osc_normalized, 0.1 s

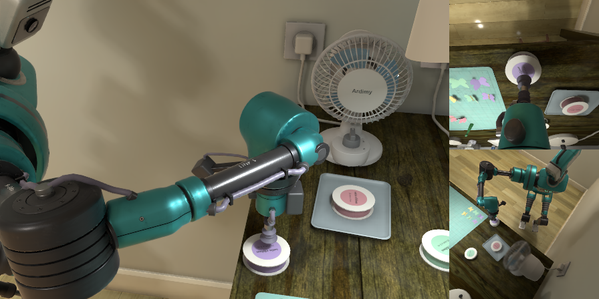R 462 -358 40, 0 0 -100, 31 95 0, 40. Camera 240 -829 521, 27 80 -54, 95 -32 -1

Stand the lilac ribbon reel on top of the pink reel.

[-0.003, 0.001, -0.004, 0.000, 0.000, 0.000, -1.00]
